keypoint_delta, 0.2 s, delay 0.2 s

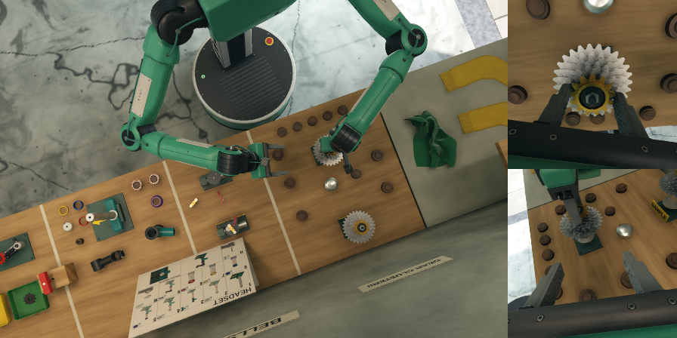R 94 1252 139, 80 59 9, 11 0 -99, 77. L 276 1319 189, 0 100 0, -100 0 -7, 56. Base. Camera 1457, 0 100 9, 100 0 0

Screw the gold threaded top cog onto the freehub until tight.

R500500500 L500500501533500554470499444 B500500500
